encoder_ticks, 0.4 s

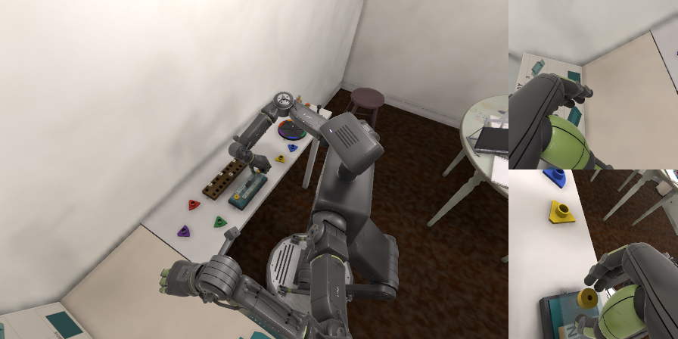R joints 102 24 -113 96 -63 103 31, 384 -157 68, 2 -2 -100, -80 -60 -1, 36, tips 15 21 125, 23 72 126, 6 72 126, -10 40 66, -22 39 60. L joints 28 110 7 94 109 -87 6, 350 492 380, 0 0 -100, -100 0 0, 96, tips 15 12 123, 21 -106 124, 4 -106 125, -13 -107 122, -28 -104 102. Torso joints 343. Base. Camera 131 643 1087, 21 -60 -77, -94 -33 0
3211,2323,760,3141,1334,3223,2401,36,15,21,125,23,72,126,6,72,126,-10,40,66,-22,39,60,2372,3296,2132,3116,3292,1056,2117,96,15,12,123,21,-106,124,4,-106,125,-13,-107,122,-28,-104,102,343,0,0,2048

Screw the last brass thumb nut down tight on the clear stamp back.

3289,2290,699,3352,1083,3190,2022,36,15,21,125,23,72,126,6,72,126,-10,40,66,-21,39,60,2372,3296,2132,3118,3292,1057,2119,96,15,12,123,21,-106,124,4,-106,125,-13,-107,122,-28,-104,102,343,0,0,2048
